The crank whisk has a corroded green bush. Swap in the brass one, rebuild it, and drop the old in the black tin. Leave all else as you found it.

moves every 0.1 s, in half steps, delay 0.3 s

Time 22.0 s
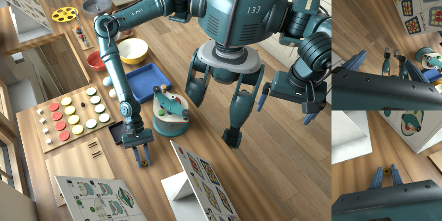C553 R478714346524566428405500469029e443634443 L577637348500600500407500536110e643610369

R500494503503500500500
R496476514510502502500
R494458521517504504500e505422490 Le500498500
R495446525522510505500e511408488
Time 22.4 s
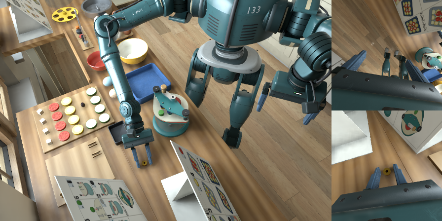C553 R478714346524566429405500468036e443634443 L577637348500600500407500536110e643610369

R497436524531516505500e518406487
R499424527541526505500e514422498
R506412532551532504500e510448502 L497502503500504500460
R508404538558536503500e515460493 L485508510500514500460e494492500
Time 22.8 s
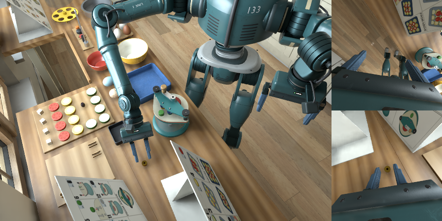C553 R477707350520573435404501472036e444621441 L577637348500600500407500536110e643610369

R509400542559540502500e529452481 L470516517500526500460e487482500
R514406551554550499500 L455524525500538500460e477476498
R521424559543560498500 L444530529500550500460e464488491
R524450563526570497500 L427538538500562500460e450502484
